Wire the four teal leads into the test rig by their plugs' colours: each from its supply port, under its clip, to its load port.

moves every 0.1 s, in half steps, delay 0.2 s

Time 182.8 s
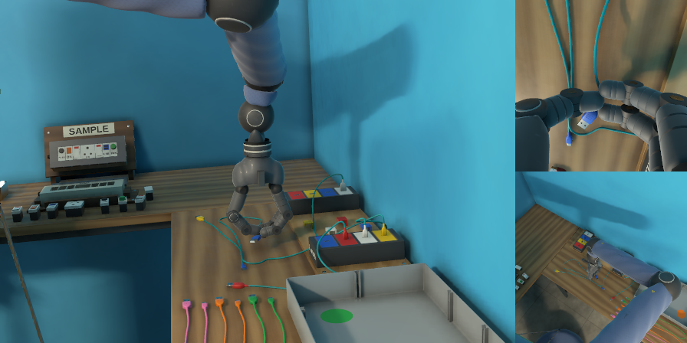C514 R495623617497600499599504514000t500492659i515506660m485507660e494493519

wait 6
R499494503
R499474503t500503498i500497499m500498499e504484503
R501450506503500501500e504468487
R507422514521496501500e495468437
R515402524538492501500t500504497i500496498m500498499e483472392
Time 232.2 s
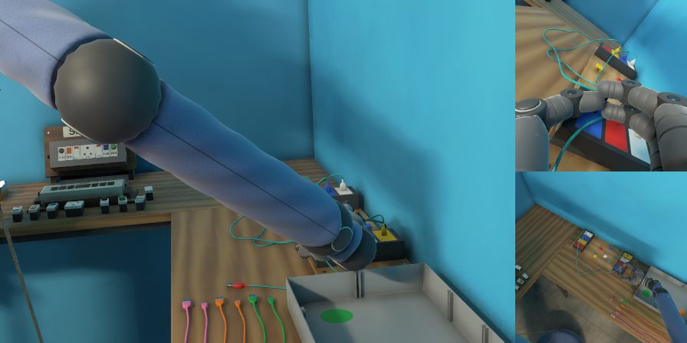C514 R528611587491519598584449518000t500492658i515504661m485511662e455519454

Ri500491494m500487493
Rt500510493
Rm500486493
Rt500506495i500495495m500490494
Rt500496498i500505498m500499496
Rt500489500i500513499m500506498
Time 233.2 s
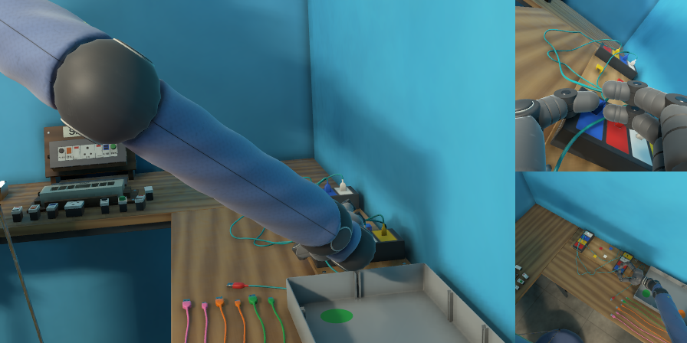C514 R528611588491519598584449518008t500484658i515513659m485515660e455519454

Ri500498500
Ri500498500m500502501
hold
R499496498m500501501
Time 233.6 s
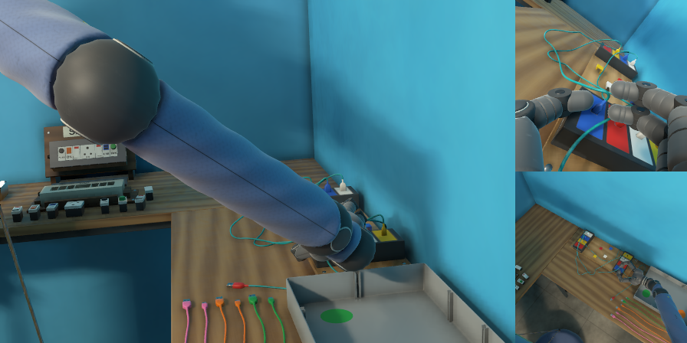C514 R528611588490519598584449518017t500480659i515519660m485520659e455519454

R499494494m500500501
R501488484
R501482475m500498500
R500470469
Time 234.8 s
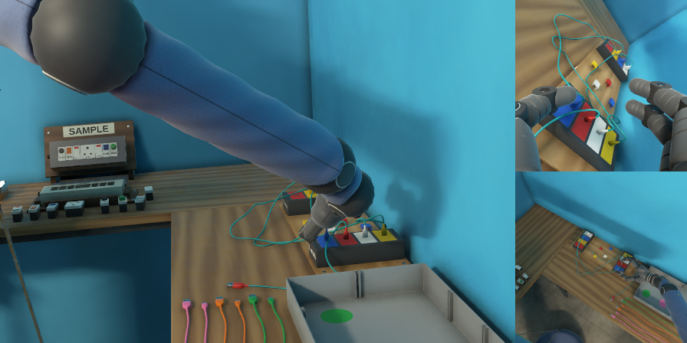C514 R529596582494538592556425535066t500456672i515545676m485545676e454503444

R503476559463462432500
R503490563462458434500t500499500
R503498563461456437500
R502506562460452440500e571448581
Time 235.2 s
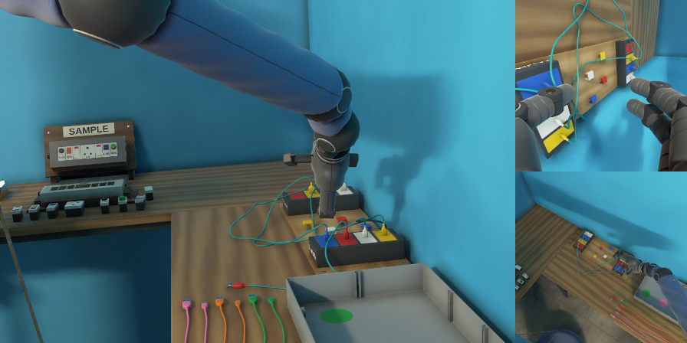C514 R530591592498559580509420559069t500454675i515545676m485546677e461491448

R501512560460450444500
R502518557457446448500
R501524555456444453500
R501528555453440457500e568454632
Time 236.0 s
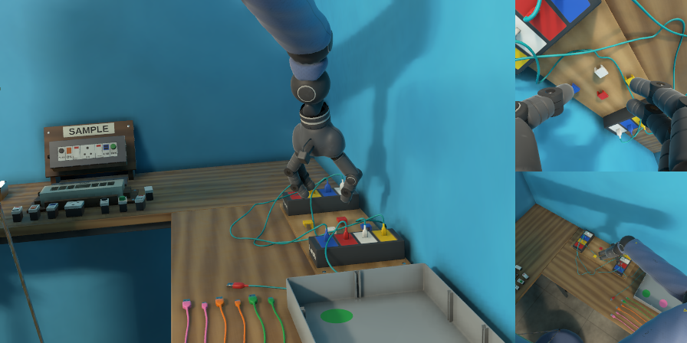C514 R532601616512593534412494547070t500453675i515545676m485546677e489471490

R499534546451440480500e528502656
R499526538459450485500e516518624
R497522529471466492500
R498510514485484497500
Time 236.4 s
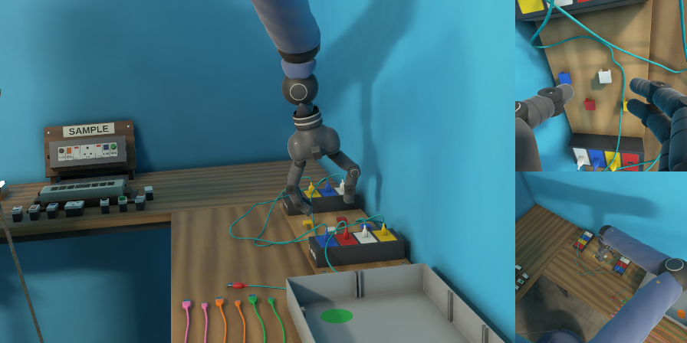C514 R533608624519598509402519502070t500453675i515545676m485546677e497469520

hold
hold
R496498502500500500500
hold
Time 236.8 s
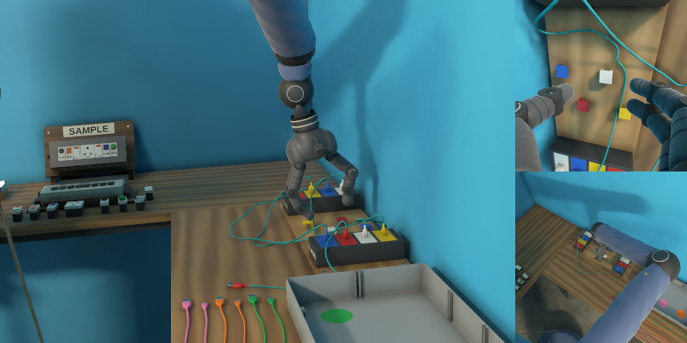C514 R533611626521598502403521489070t500453675i515545676m485546677e498470532

hold
R496518502
R496544497
R497552490
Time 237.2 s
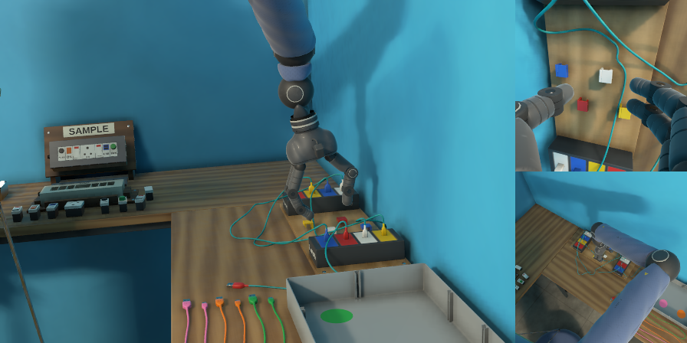C514 R533611627521598502403521489070t500453675i515545676m485546677e498470533

R500540482
R501520470
R500506460
R499498454
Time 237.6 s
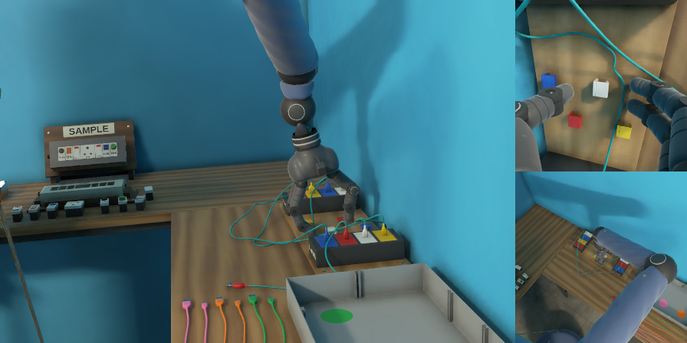C514 R534621624521598502403521489070t500453675i515545676m485546677e497477532

R500498451
R500498451e496496462
R500498455e496494466
R501496484
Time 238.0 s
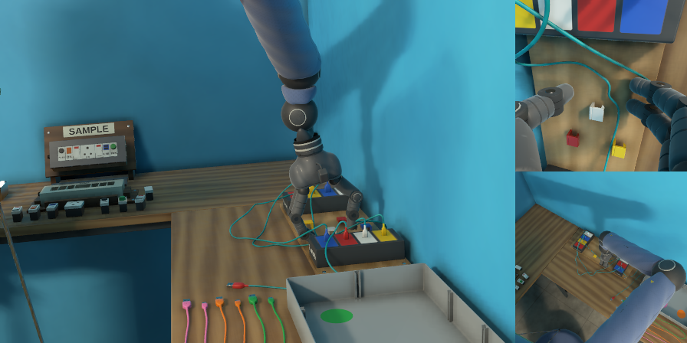C514 R534621614521598502403521489070t500453675i515545676m485545677e497477524

R498492523t500501498i500498498m500499498
R497482547t500507491i500490485m500490485
R496470549t500511485i500488484m500488484
R493460539498496501500t500511486i500490487m500490487
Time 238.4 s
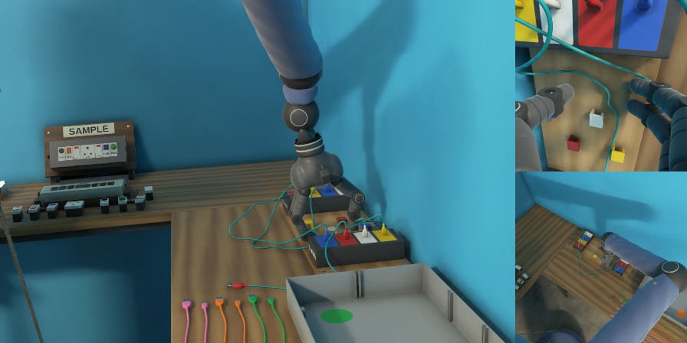C514 R534620613521598503403521489067t500454674i515544675m485544676e496475521

R490458530498492505500t500508491i500490495m500491495
R489468517496484513500i500490499m500491499
R487482509494476519500t500503499i500488500m500488500
R488490506494472523500t500504500i500495500m500495500e502488530
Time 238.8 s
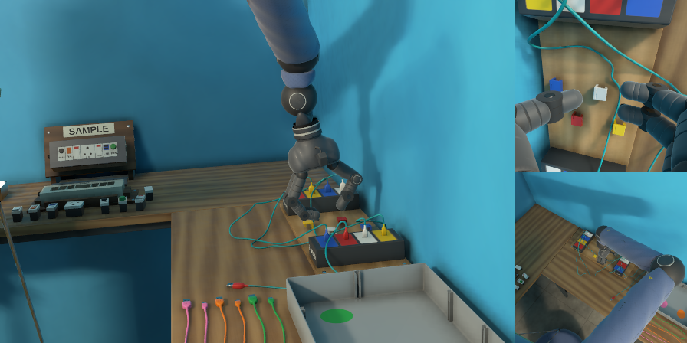C514 R533613620518598502403518485039t500468659i515529660m485530660e497472527

R488492504494472523500t500505501i500495500m500494500
R491492505497480515500t500507501i500497500m500496500
R493496504499492507500t500505500i500497500
Rt500504500
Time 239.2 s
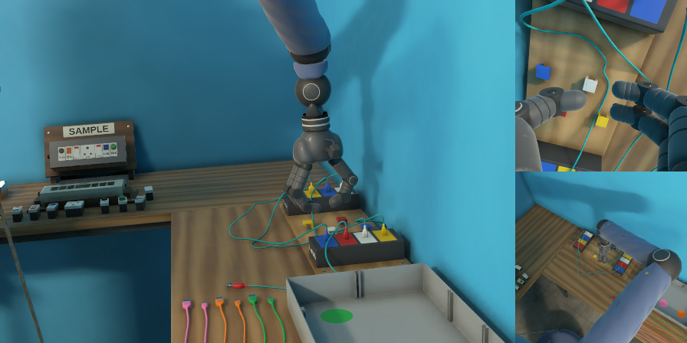C514 R530611621502600500406502465026t500472659i515521660m485521660e498468532

Rt500504500
Rt500500499
R498498501t500503498i500497499m500497498
Rt500500499i500499500m500500499
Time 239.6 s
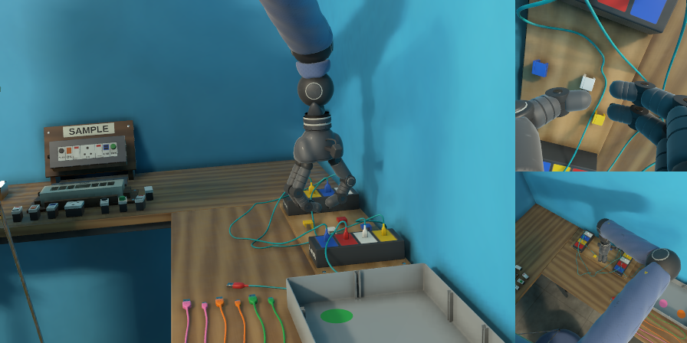C514 R530611621500600500407500463018t500478659i515518660m485518660e498468533

R498500501t500503499i500498499m500498499
Rt500505498i500497498m500497498
R497498499t500502501i500501501m500501501
Ri500502501
hold
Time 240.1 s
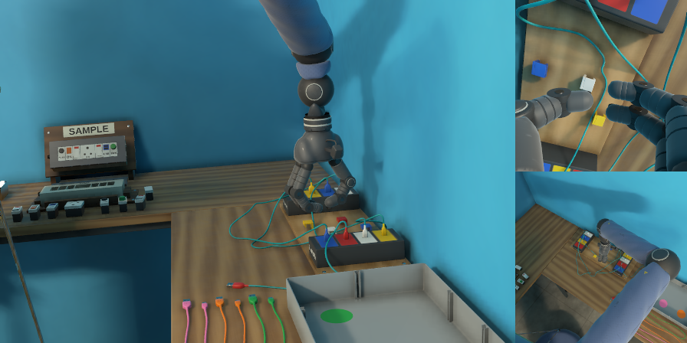C514 R530612621500600500407500464015t500479657i515517659m485517659e498469533

R499502498498504501500t500494501i500506501m500506501
R503512492498518501500i500505500
R505524484499532498500
R507528478501538497500
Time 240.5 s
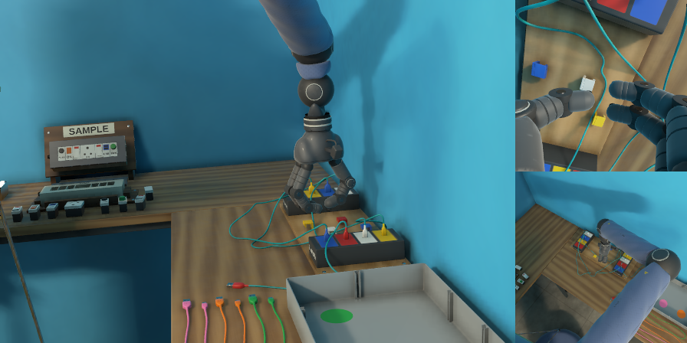C514 R530612621500600500406500465016t500480659i515519660m485519660e498469533

R504532478502538499500i500501500
R506534481500532500500
R503538487500524500500
R500538496499514498500
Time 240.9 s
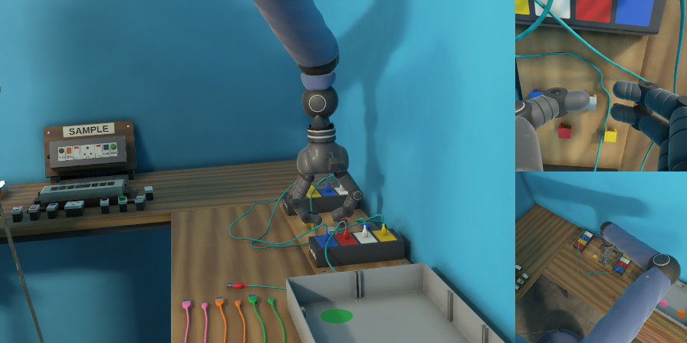C514 R532618617500600500401500489025t500475659i515522660m485523661e497476529

R497532499
R496516502
hold
hold
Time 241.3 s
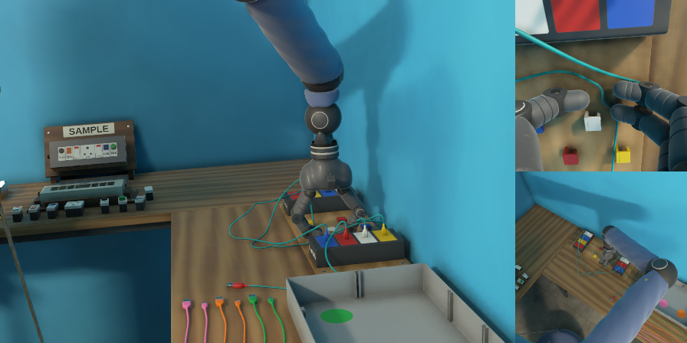C514 R533626615500600499400500501025t500475659i515523660m485523661e496482530

Rt500506500i500495500m500494500
hold
Ri500495500
Rt500503500i500495500m500494500
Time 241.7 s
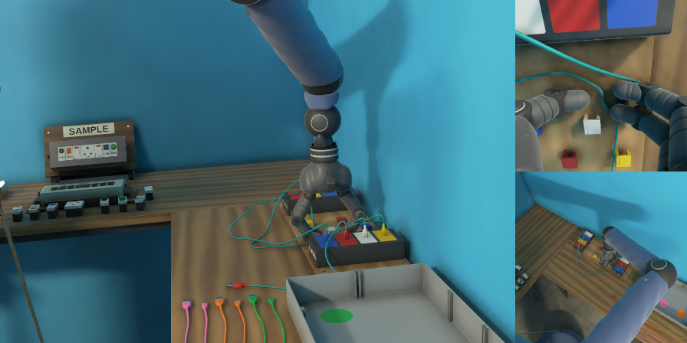C514 R533627615501600499400501501024t500476659i515522660m485522661e496483530

Rt500503500i500495500m500494500
Rt500503500i500495500m500494500
Rt500504500i500495500m500494499
Rt500504499i500495500m500494499
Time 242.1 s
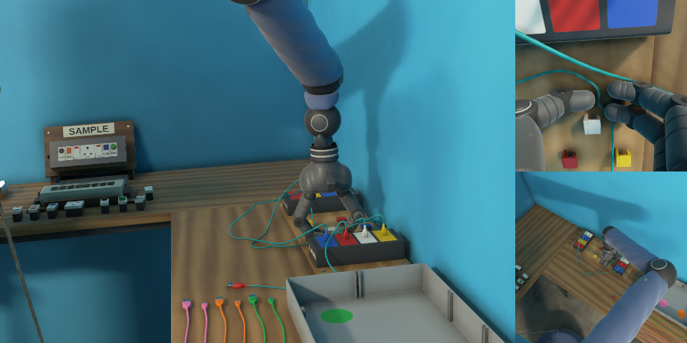C514 R533627615501600499400501501012t500481659i515516660m485516661e496483530

Rt500504500i500495500m500494500
Rt500505500i500495500m500495500
Ri500495500m500495500
Rt500505500i500495500
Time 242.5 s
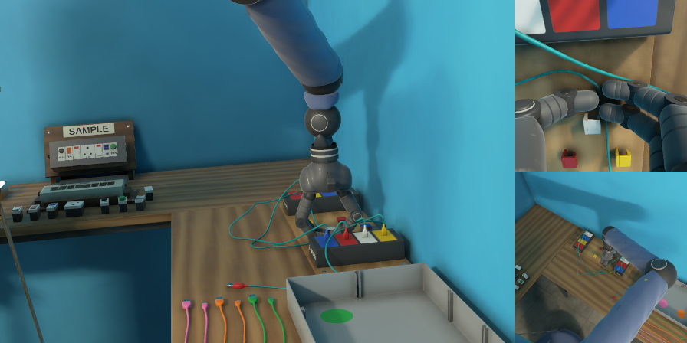C514 R533627615501600499400501501000t500486659i515510660m485508660e496483530

Rt500505499i500495499
Rt500506499
Rt500506499i500498500
Rt500502498i500498499m500497498
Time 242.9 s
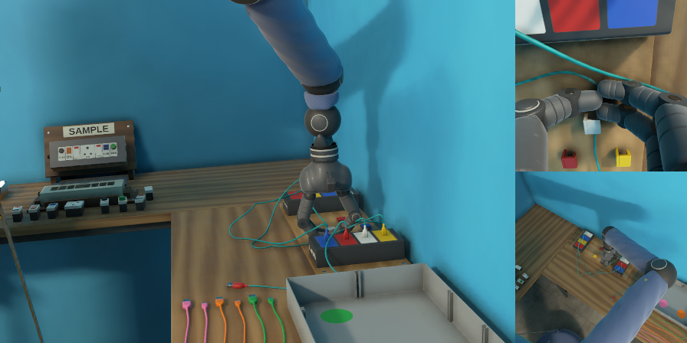C514 R533627615501600499400501501000t500490660i515505660m485505661e496483530

Rt500503497i500496498m500495497
hold
Rt500504497
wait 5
R496496502
hold
R498496501
hold
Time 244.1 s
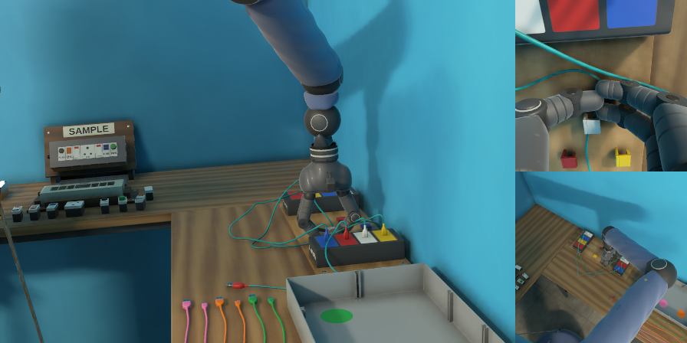C514 R533627615501600499400501501000t500492659i515503660m485505661e496483530

hold
R498492501
R500482500
R504470500503498501500
R507464501507496501500e502478486
R507466501507496501500e501478484
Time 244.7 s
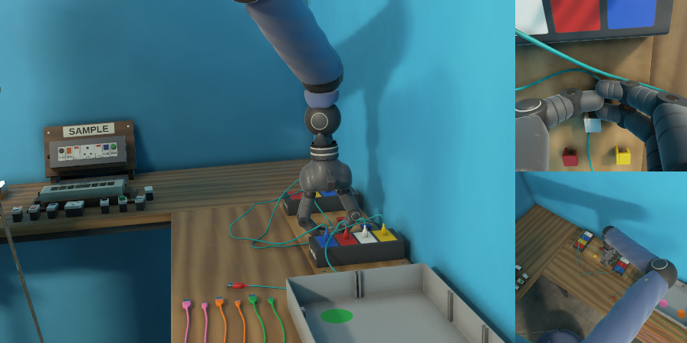C514 R533626615501600499400501501000t500492659i515503660m485505661e496482529

R504474500506496499500e501492484
R501486502504498500500
R501492502
hold
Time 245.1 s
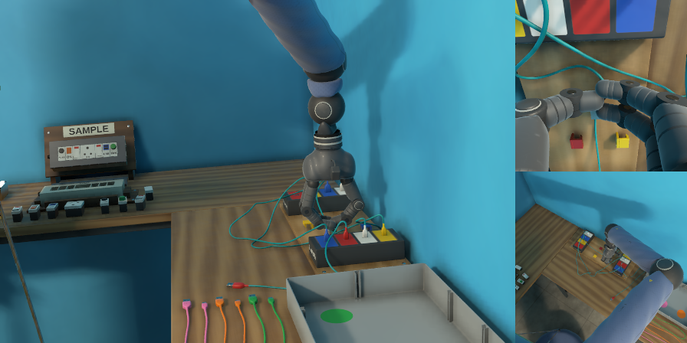C514 R534620615500600504400500498000t500492659i515503660m485505661e496477525

hold
R502498499497496499500
R507500496493492499500
R514504493488488499500
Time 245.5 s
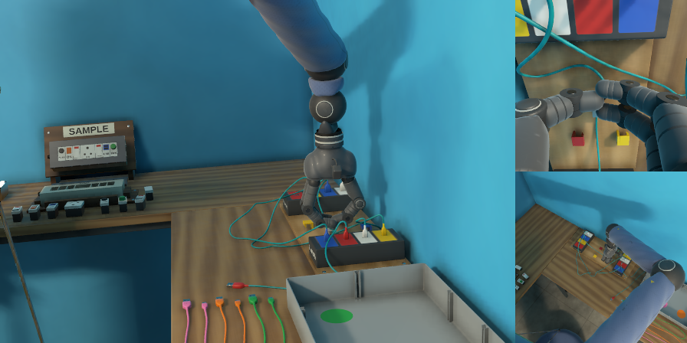C514 R535619615500600505400500498000t500492659i515503660m485505661e496477524

R522508491484484499500
R525508492486482498500
R525508492487484497500
R525506492492486497500
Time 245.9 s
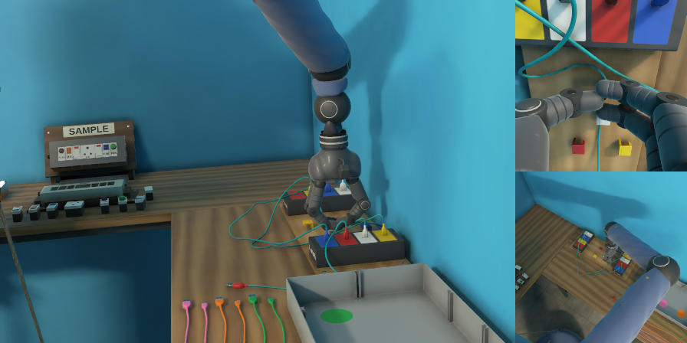C514 R538621613500600498401500489000t500492659i515503660m485505661e497477531

R523504493495486498500
R518500495497490499500
R511500499499494498500
R504498500
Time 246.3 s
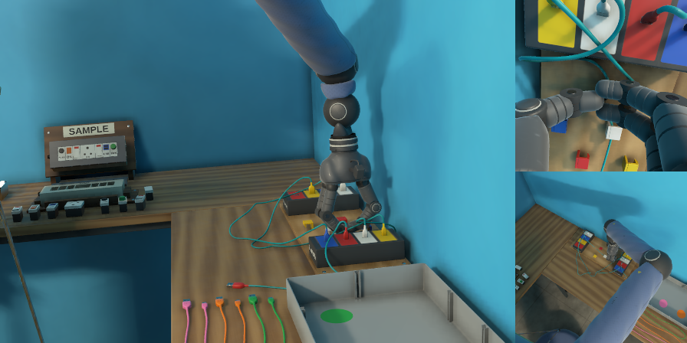C514 R544623611502600492402500478000t500492659i515503660m485505661e497476538

R500498500
hold
hold
R499500503500498500500
R502502504503494501500
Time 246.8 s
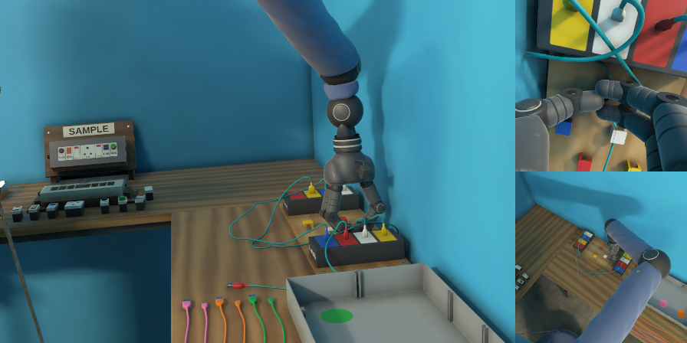C514 R546623611503600491403500475000t500492659i515503660m485505661e497476539

R503504505503492501500
R505506504503492501500
R503506505503494501500
R502502504503496501500
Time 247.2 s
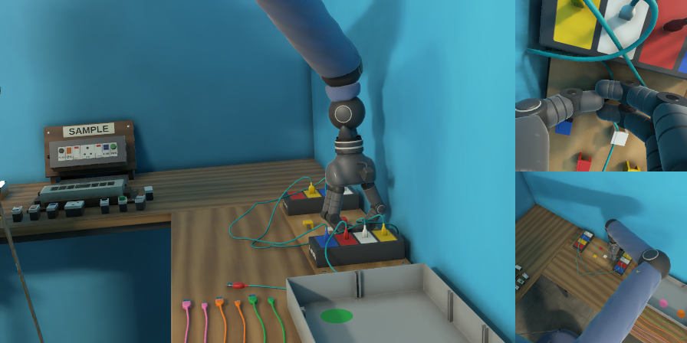C514 R547624612502600493404500471000t500492659i515503660m485505661e497477539

R499498503t500499498i500503499m500501498
Rt500491499i500512500m500510499
Rt500486501i500515500m500516500
Rt500487501i500516501m500516500
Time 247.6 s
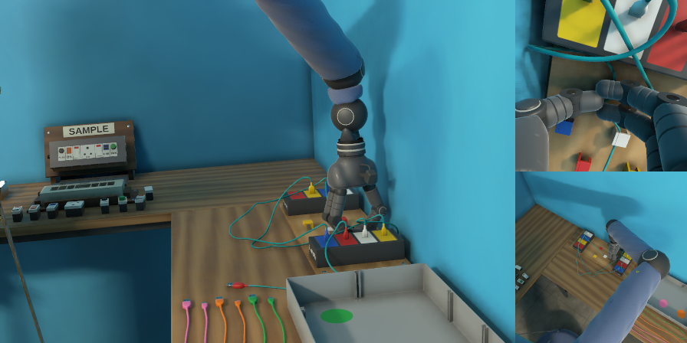C514 R547625612502600494405500469000t500491658i515504659m485505660e497478539

Rm500510500
Rm500504500
Ri500502500
hold
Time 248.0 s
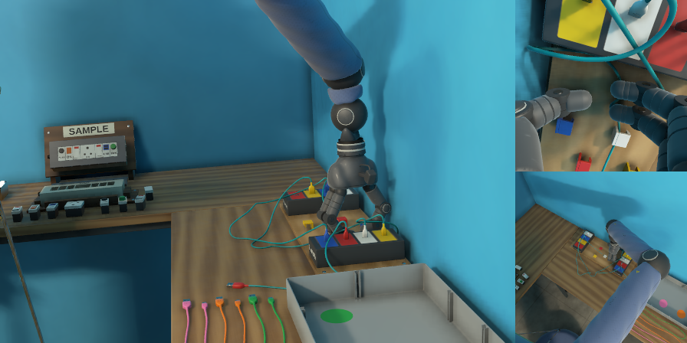C514 R547625612502600494405500469021t500477659i515521660m485522660e497478539

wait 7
R498488501
R496476502
R492462506
R485454510
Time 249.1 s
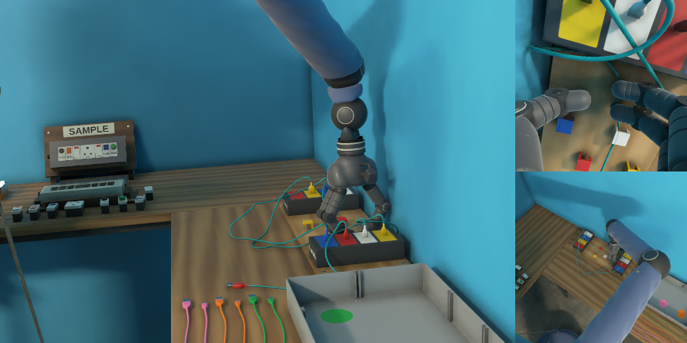C514 R547624612502600494405500469023t500477659i515522660m485522660e497477539

R472442515e501466493
R463436516500498500500t500501500e504460494
R469436514500492500500i500499500m500499500e501458493
R474440511501486502500
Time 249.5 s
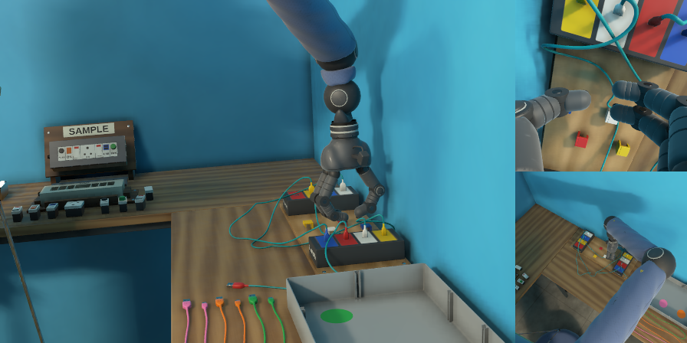C514 R543614614502600495405500468023t500477659i515522660m485522660e498471537

R446452521502478504500
R404470536500472504500m500499500
R380484546501468502500
R374492549501468502500e500492518
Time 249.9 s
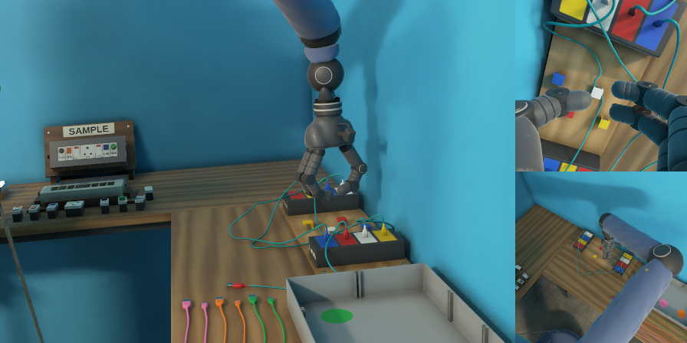C514 R534603618502600496410500457021t500477659i515521660m485521660e498462534

R374498549502468504500e500496527
R376500548502466504500e500498531
R377510545502466504500
R377522545502468504500
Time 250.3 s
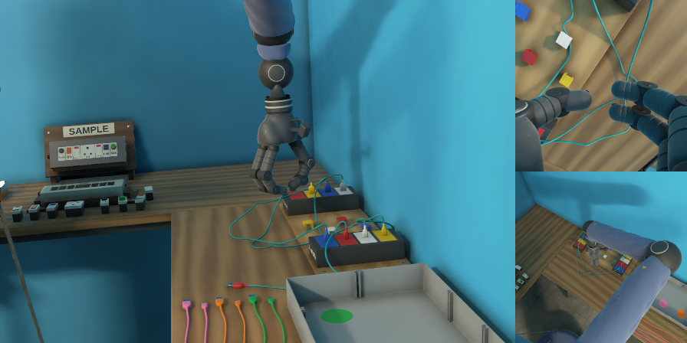C514 R508602628502600497423500437021t500477659i515521660m485521660e498459537

R385536543502470504500
R398544539502470504500
R425540529501476502500e497534542
R453528517501486502500e498522526
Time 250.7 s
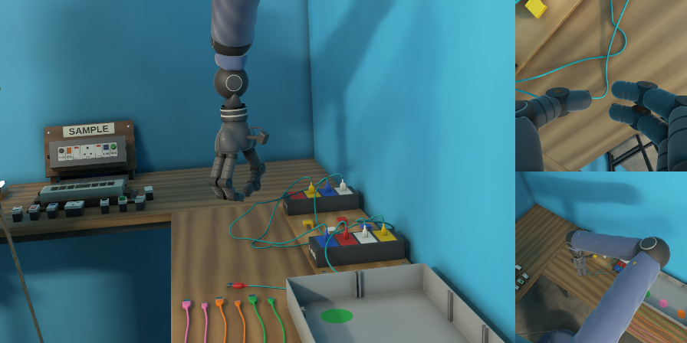C514 R483608636501600499440500420021t500477659i515521660m485521660e498462546

R478514509501494502500
hold
hold
hold
